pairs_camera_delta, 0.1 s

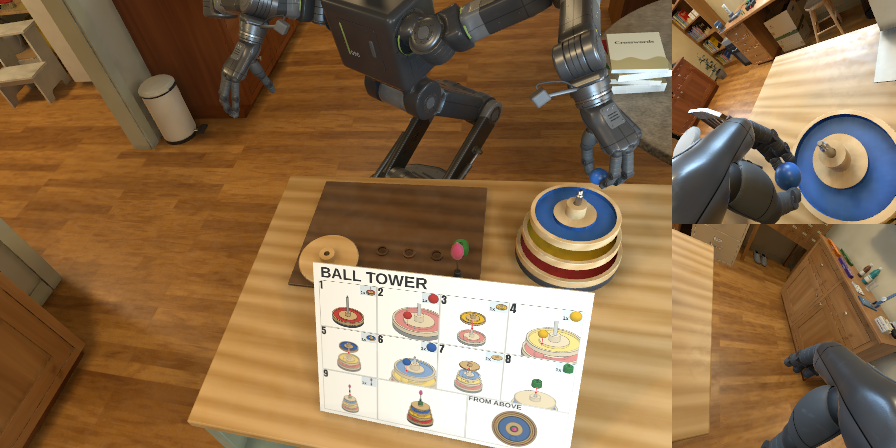R -203 -302 1184, 19 66 73, -74 59 -34, 96, tips 15 -12 123, 21 106 124, 4 106 125, -13 107 122, -28 104 102. L 493 -94 911, 19 66 73, -47 -59 66, 25, tips 15 -28 124, 24 -68 125, 6 -68 125, -10 -42 56, -22 -42 51. Base. Camera 885, -19 -66 -73

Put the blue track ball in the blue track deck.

R: position x=+0 y=+0 z=+0 | L: position x=+0 y=+1 z=-1 rotation rx=-0.3 ry=-0.2 rz=-0.2 grip=-15 thumb thumb_x=+2 thumb_y=-15 thumb_z=-5 index index_x=-1 index_y=+8 index_z=-2 middle middle_x=+0 middle_y=+8 middle_z=-3 ring ring_x=+0 ring_y=+0 ring_z=+0 little little_x=+1 little_y=+1 little_z=+1 | base forward=+0 left=+0 turn_left=+0.0
